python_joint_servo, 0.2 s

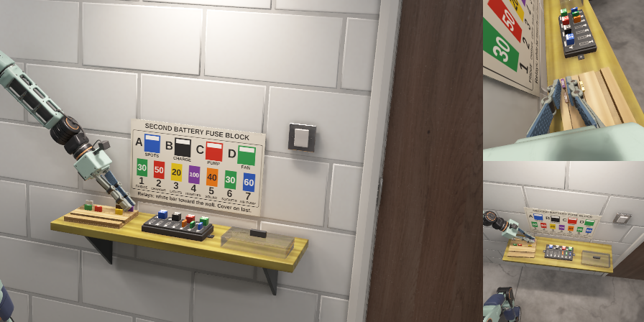R joints -14 72 -49 109 4 10 -92, 397 -389 779, -12 -70 -71, -99 16 0, 15. Torso joints 349. Base. Camera -1355 -839 1355, 97 6 -23, 8 -100 6
arm.servo_j([-0.242, 1.249, -0.855, 1.906, 0.079, 0.177, -1.613])
arm.gripper.move(0.015)
torso.move(0.349)
base.move(0.000, 0.000, 0.000)

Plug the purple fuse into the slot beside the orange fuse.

arm.servo_j([-0.240, 1.246, -0.853, 1.908, 0.080, 0.169, -1.612])
arm.gripper.move(0.000)
